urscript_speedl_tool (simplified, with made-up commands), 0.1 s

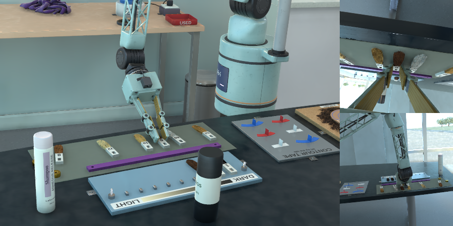R 6 811 1732, 36 56 -74, 90 0 44, 23. Camera 839, 2 39 92, 100 -5 0

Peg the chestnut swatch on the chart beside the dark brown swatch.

speedl(in_tool([-0.047, 0.002, -0.034, 0.00, 0.00, 0.00]), a=5)
rq_move(224)
